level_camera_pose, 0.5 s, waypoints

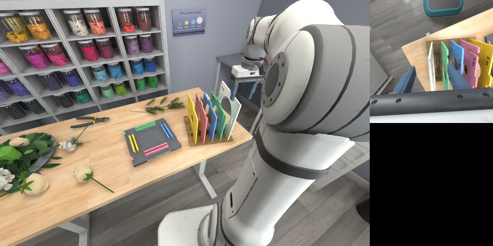R 228 308 485, 0 100 0, -99 0 -15, 61. Camera 580, 0 69 73, 100 0 0
R557577371500600500401500485061

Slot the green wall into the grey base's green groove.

R543579391500600500401500484025
